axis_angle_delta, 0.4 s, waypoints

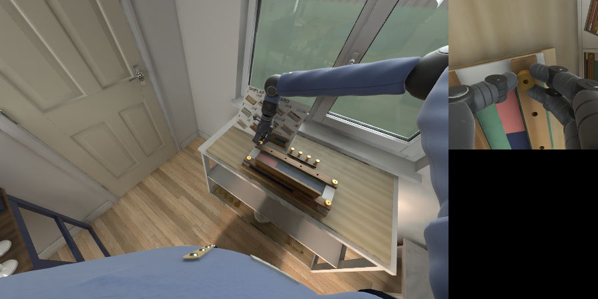R 794 -57 843, 0 0 -100, 77 -64 0, 13, tips 0 -18 176, 15 17 177, -15 17 178. Base. Camera 133 13 1514, 63 15 -76, 23 -97 0

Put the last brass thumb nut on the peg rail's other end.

position: 0.2 -0.2 -0.4; rotation: 0.03 0.03 1.00 2.6; gripper: 0.0; thumb: 0.0 1.6 -0.6; index: 0.0 -1.3 -0.5; middle: 0.0 -1.6 -0.6
base: 0.0 0.0 0.0
